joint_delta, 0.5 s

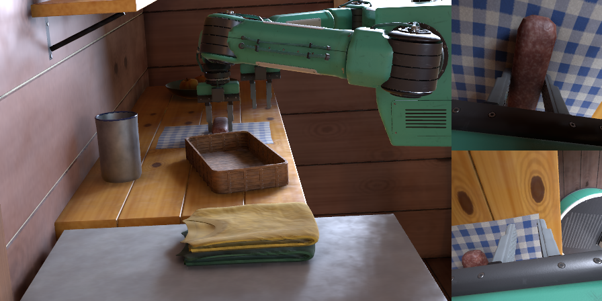R joints 94 63 -92 115 -88 90 -54, 519 -323 853, 0 0 -100, -96 -27 0, 30. L joints 98 -9 -104 65 103 -79 -3, 597 -171 820, 0 0 -100, -96 -26 0, 42. Torso joints 487. Base. Camera -13 1717 1261, 29 -92 -25, -96 -29 -6

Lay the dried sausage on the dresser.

R499500500500500500505500 L497502499503497502501495 B500500500
